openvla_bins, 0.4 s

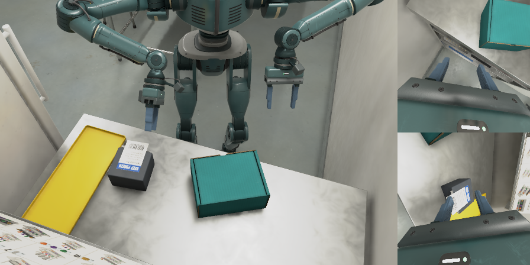R -153 -17 1065, -11 99 8, -11 7 -99, 52. L 266 -91 1078, 1 91 40, -100 1 0, 66. Base. Camera 1005, -1 -60 -80

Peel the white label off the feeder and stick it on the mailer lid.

96 120 165 123 132 134 106 128 128 128 128 128 128 152 128 128 128
